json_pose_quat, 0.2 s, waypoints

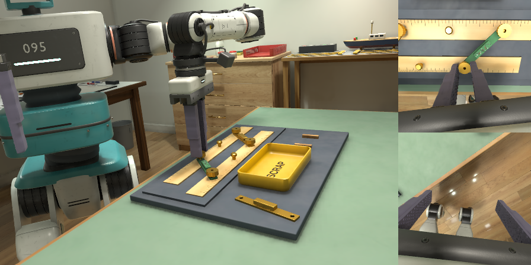R 484 -67 170, 0 0 -100, 0 -100 0, 128. L 334 314 50, -1 0 -100, 77 -63 -1, 23. Base. Camera 1011 136 307, -92 25 -30, 29 95 -10
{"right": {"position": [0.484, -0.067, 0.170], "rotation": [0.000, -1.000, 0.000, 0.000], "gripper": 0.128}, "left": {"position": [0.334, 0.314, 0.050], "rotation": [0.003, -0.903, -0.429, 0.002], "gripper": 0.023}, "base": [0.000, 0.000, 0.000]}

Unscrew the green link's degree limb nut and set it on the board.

{"left": {"position": [0.335, 0.314, 0.050], "rotation": [0.000, -0.766, -0.643, 0.000], "gripper": 0.000}}
